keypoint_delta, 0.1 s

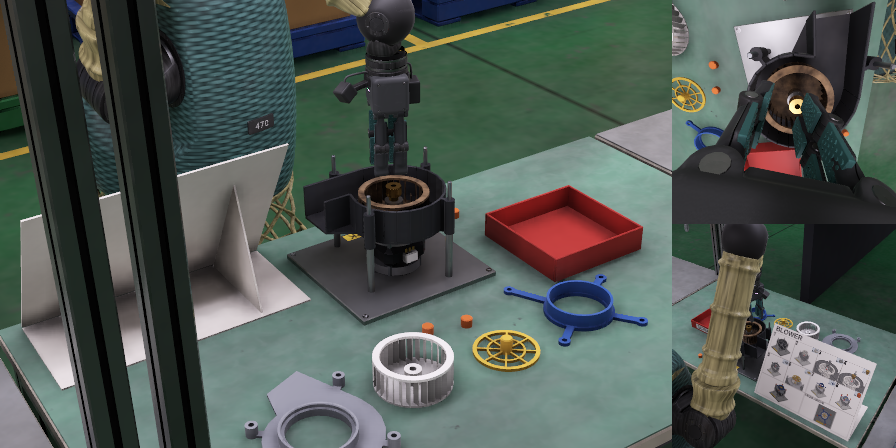R 50 766 1585, 0 100 -1, -13 1 99, 34. Base. Camera 987, -2 49 87, 100 4 0

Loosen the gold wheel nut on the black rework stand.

R507515522494501501506500502 B500500500
